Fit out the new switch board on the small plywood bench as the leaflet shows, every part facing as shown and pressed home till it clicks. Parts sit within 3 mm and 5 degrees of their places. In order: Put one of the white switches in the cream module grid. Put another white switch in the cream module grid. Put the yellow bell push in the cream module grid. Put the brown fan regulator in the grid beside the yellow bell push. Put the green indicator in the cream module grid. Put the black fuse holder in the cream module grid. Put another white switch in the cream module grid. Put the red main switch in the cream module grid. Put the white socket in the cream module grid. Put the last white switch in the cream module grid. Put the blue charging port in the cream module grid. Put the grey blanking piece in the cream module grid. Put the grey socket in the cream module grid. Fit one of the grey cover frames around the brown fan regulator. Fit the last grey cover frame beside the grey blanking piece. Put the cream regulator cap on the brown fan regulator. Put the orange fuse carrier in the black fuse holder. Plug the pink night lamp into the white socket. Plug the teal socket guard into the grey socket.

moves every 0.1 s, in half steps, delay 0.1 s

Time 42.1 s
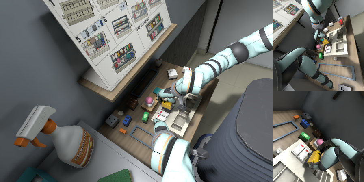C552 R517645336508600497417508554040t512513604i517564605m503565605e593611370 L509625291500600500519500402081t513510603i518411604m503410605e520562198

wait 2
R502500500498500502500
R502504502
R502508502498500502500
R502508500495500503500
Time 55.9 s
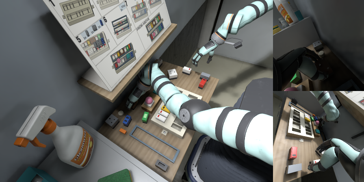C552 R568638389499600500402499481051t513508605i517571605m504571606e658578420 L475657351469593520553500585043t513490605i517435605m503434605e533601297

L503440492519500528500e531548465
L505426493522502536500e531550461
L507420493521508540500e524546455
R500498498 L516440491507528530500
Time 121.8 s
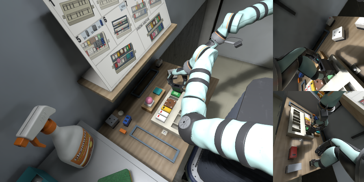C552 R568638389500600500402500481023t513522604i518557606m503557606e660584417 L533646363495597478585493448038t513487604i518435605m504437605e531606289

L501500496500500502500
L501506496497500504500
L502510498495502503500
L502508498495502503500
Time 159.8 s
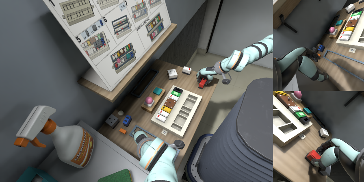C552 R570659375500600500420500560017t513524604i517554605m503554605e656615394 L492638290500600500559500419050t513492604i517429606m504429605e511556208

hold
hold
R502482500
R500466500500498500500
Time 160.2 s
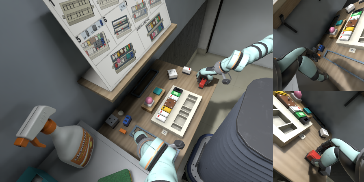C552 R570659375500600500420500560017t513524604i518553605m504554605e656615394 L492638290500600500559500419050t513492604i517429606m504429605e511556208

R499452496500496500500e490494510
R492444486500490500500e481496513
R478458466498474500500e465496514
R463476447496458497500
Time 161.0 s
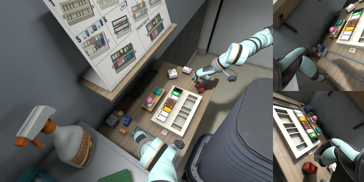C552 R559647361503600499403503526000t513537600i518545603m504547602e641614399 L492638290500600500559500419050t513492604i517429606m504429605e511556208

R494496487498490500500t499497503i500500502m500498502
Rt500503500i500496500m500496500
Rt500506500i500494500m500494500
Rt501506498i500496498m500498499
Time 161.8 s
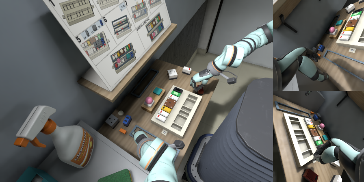C552 R556647355504600498401504512000t512538603i518543605m504542604e636613399 L492638290500600500559500419050t513492604i517429606m504429605e511556208

Ri498498499
R504494501t501501499i499499499
R507488505t500495500i500504500m500506500
R514484513502496502500t500486500i501514501m500511500
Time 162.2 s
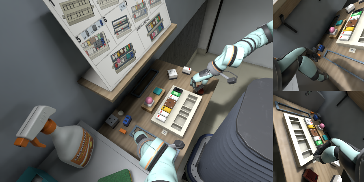C552 R556647355504600498401504512000t512536604i518543605m504542605e636613399 L492638290500600500559500419050t513492604i517429606m504429605e511556208

R526486525501494504500t500482500i501517500m500514499
R535496535501494504500t500486500i500514500m500513500
R535512535501492504500i499507499
R528526527501494504500
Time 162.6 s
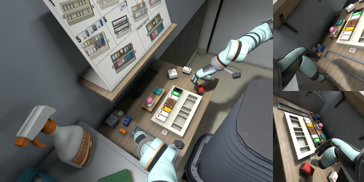C552 R561645360502600499400502509025t512520604i519559606m504556605e643609404 L492638290500600500558500419050t513492604i517429606m504429605e511556208

R517532517502496502500
R507528507m500501500
R502518500
R502508498
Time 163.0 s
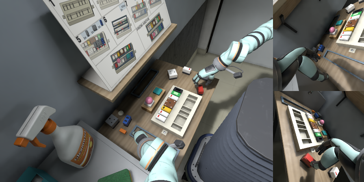C552 R564652365500600500400500505031t512517604i518561605m503561605e650607405 L492638290500600500559500419050t513492604i517429606m504429605e511556208

R502502500
hold
hold
hold
hold
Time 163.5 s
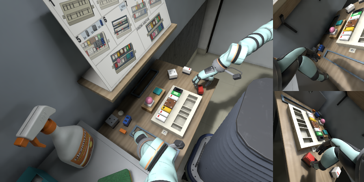C552 R564653365500600500400500505032t512517604i518561605m503561605e650607404 L492638290500600500559500419050t513492604i517429606m504429605e511556208

R502502500
R502510500500502500500
R502514498
R502516498
R502516500
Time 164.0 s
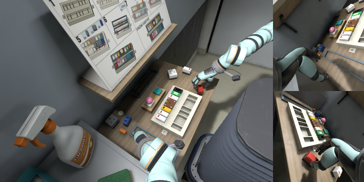C552 R564655365500600500400500506032t512517604i518561605m503561605e650608404 L492638290500600500559500419050t513492604i517429606m504429605e511556208

R502514500
R500510498
R502506498
R502502500
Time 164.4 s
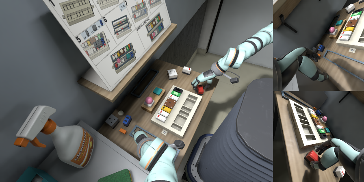C552 R564659365500600500400500506032t512517604i518561605m503561605e651609402 L492638290500600500559500419050t513492604i517429606m504429605e511556208

hold
hold
hold
Rt501504500i500496500m500495500
hold
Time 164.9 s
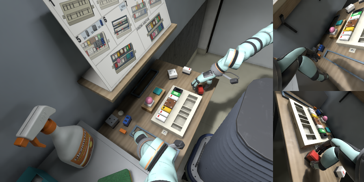C552 R564659365500600500400500506031t512517604i518561605m503561605e651609402 L492638290500600500559500419050t513492604i517429606m504429605e511556208

Rt500504500i500496500m500495500
Rt500503500i500496500m500495500
Rt500503500i500496500m500495500
Ri500496500m500495500
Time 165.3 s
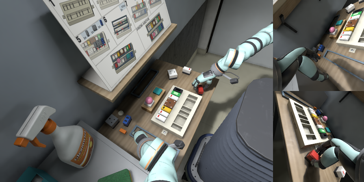C552 R564659365500600500400500506021t513522604i518556605m503555605e651609402 L492638290500600500559500419050t513492604i517429606m504429605e511556208

Rt500498500i500496500m500501499
Rt500503500i500499500m500498499
Rt501511497i500495498m500496498
Rt502519495i500491497m500493498
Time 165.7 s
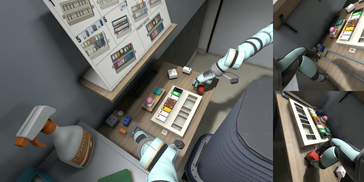C552 R564659365500600500400500506020t513521604i518554605m503553605e651609402 L492638290500600500559500419050t513492604i517429606m504429605e511556208

Rt502520494i499489496m500493498
Rt501520494i499488496m500492497
hold
Rm501492497
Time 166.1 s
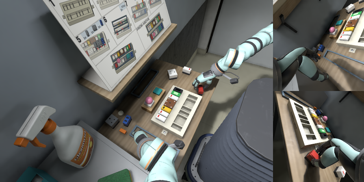C552 R564659365500600500400500506017t513523604i517553605m503553605e651609402 L492638290500600500559500419050t513492604i517429606m504429605e511556208

hold
R502490498
R502476498
R498460498
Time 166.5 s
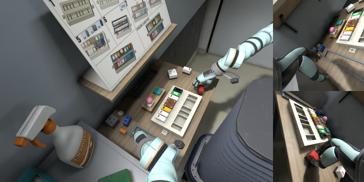C552 R564658364500600500400500506017t513523604i517553605m504553605e651609402 L492638290500600500559500419050t513492604i517429606m504429605e511556208

R495446493500496500500e478484519
R484448475500484498500
R464466451499470496500
R451484434497460493500
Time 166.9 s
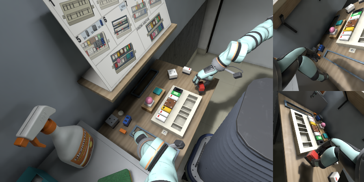C552 R561648360501600500400501497017t513523604i517553605m504553605e646607405 L492638290500600500559500419050t513492604i517429606m504429605e511556208

R445492429497458491500
R445496429497456493500
R447496430497456493500
R448496428499456494500
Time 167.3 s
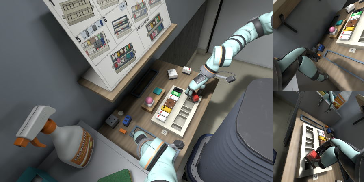C552 R549648345507600500406506466017t513523604i517553605m504553605e625606404 L492638290500600500559500419050t513492604i517429606m504429605e511556208

R448498428499456494500
R448496428499458492500
R447496430499458492500
R449496432499458494500
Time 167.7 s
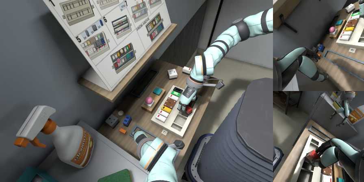C552 R538647329513599503423512437017t513523604i517553605m504553605e603603396 L492638290500600500559500419050t513492604i517429606m504429605e511556208

R454496437499462496500
R464496449499470496500
R472496461498476498500
R482496473500484500500
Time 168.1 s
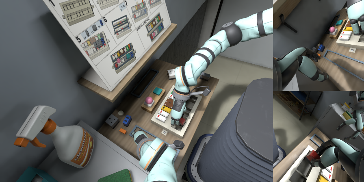C552 R528647316516598507443515419017t513523604i517553605m504553605e587598384 L492638290500600500559500419050t513492604i517429606m504429605e511556208

R491498484500490500500
R497500493
R500504498
R502504500
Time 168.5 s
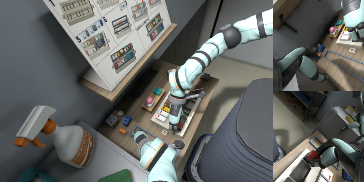C552 R526648313516598508449515415017t513523604i517553605m504553605e583597379 L492638290500600500559500419050t513492604i517429606m504429605e511556208

R502502502
hold
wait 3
R504498501
R504500501500498502500
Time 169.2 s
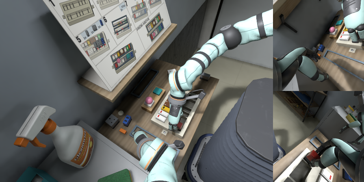C552 R525649313516598508449515416017t513523604i517553605m504553605e584597378 L492638290500600500559500419050t513492604i517429606m504429605e511556208

R504502501
R504502499500498502500
R504502499
R504506501
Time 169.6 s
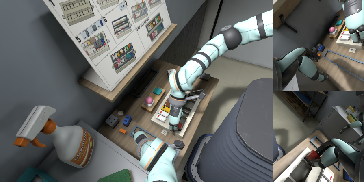C552 R526650313515599508450514415017t513523604i517553605m504553605e584598378 L492638290500600500559500419050t513492604i517429606m504429605e511556208

R500506500
R496502499
R496498499499500506500
R504500503493500515500
